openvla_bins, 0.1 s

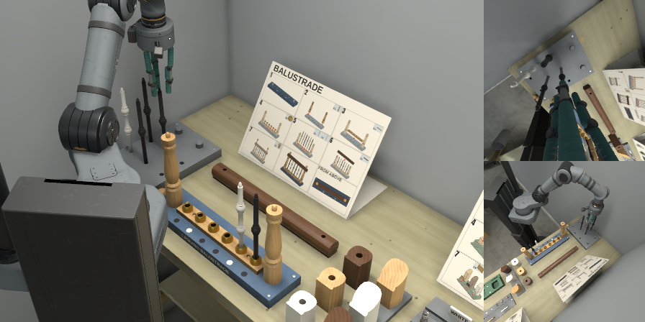R -229 -205 1806, 0 78 62, 59 -50 63, 32. Base. Camera 2083, -1 -78 -63

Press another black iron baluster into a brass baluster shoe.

128 136 134 128 130 128 0 128 128 128
